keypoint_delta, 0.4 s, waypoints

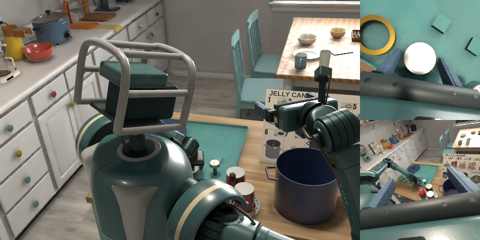R 198 423 767, -19 24 95, 98 -1 20, 110. L -34 986 1292, -2 85 53, 100 0 4, 78. Base. Camera 1876, -4 51 86, 100 8 0

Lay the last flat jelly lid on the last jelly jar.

R500500500 L500500499487500501513500502 B500500500
